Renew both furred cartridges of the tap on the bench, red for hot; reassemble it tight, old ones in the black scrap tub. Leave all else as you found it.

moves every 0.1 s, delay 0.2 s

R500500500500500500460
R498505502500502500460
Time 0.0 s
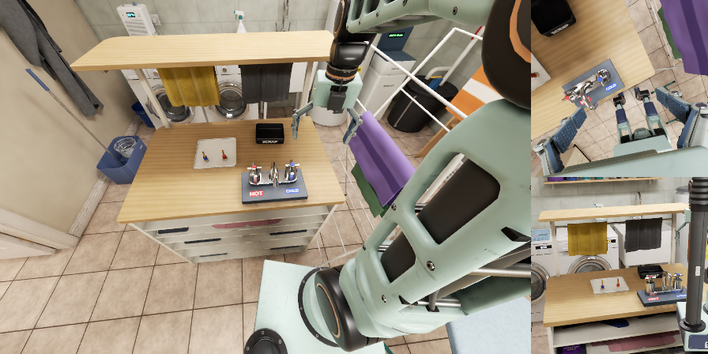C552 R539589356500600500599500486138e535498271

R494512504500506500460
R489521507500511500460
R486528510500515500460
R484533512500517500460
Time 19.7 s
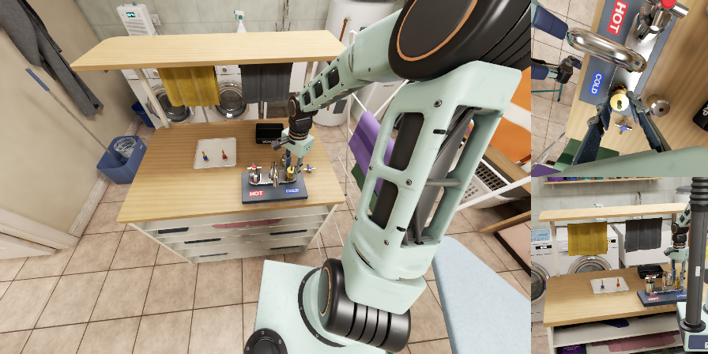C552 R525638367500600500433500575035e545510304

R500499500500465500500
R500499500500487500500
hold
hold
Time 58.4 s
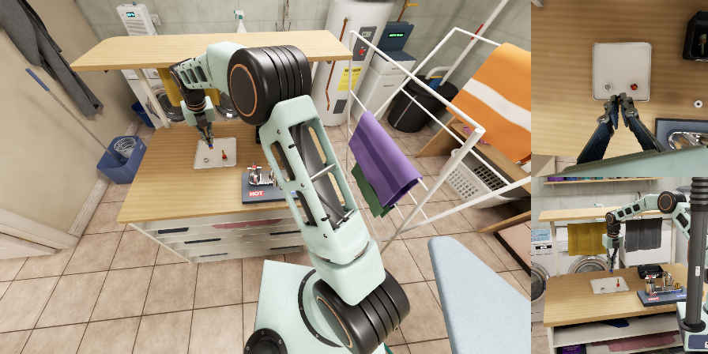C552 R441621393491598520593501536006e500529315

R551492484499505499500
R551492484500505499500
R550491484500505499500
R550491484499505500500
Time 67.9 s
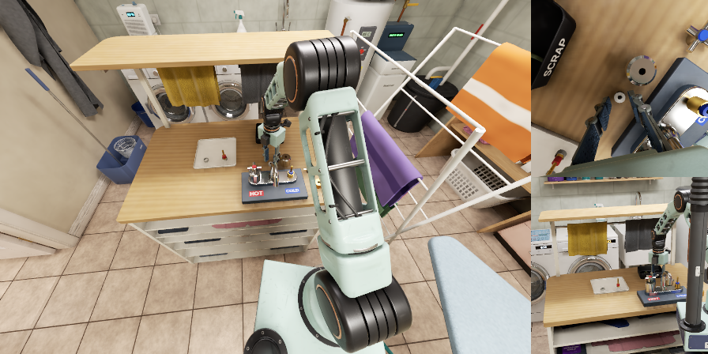C552 R504652393501600500578499438040e519529324

hold
hold
R500500500500500500482
hold
hold
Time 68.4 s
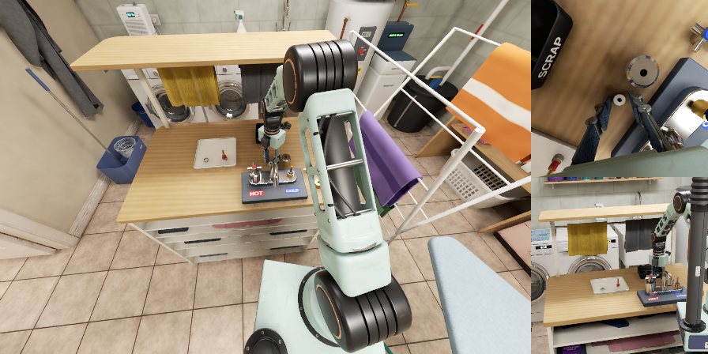C552 R505654393500600500578500438040e518530325

hold
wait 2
R500500500500500500496
hold
hold
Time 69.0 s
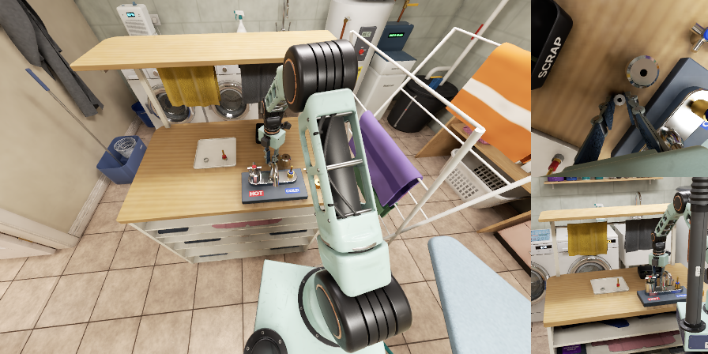C552 R505654393500600500578500438024e518530325

hold
hold
R500491499
R502480497
R507470490
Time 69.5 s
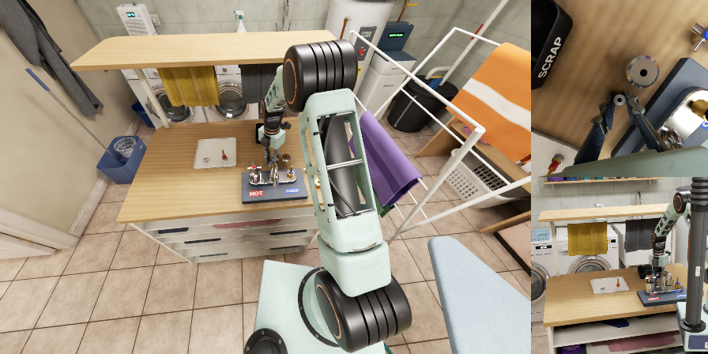C552 R505654393500600500578500438024e518530325

R513466483
R519466476
R522467472
R523467471
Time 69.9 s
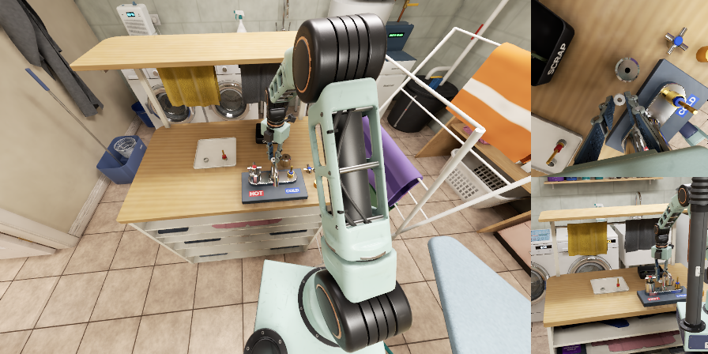C552 R508641388500600501578500438024e521522318

R523468471
R523468471499500500500
R521471473
R516485480
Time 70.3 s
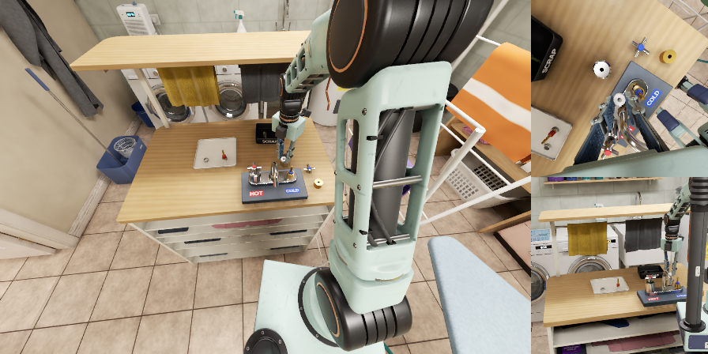C553 R517628376500600501578500438024e527510303

R510499487
R505503494
hold
hold
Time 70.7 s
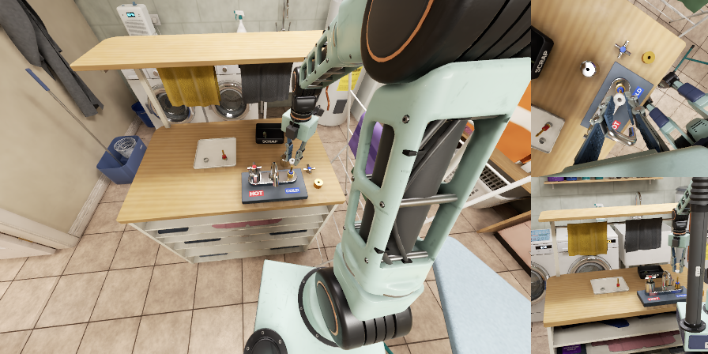C553 R525621367500600500578500438024e531504293

hold
R499501501
R499503501
R500505500
R500505500
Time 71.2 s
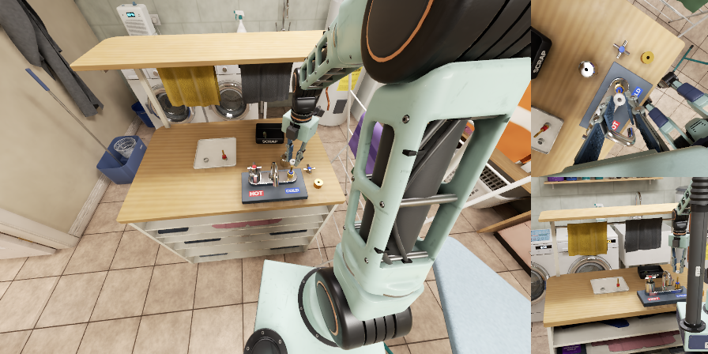C552 R525622367500600500578500438024e531504293

R500505500
R500506500
R500506500
R500505500
